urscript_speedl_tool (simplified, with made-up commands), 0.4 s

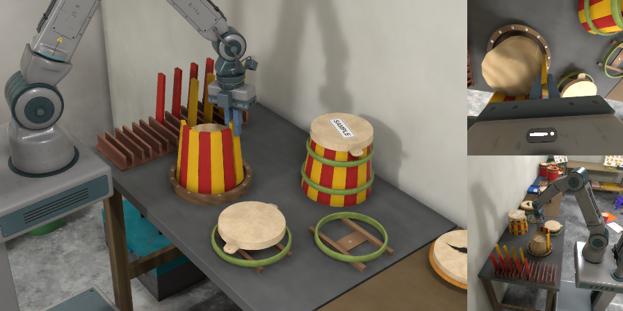R 7 892 1494, 6 99 -10, 86 -10 -50, 10. Camera 1071, 0 54 84, 100 -1 0

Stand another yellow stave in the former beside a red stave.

speedl(in_tool([0.001, -0.005, 0.033, 0.00, 0.00, 0.00]), a=5)
rq_move(255)
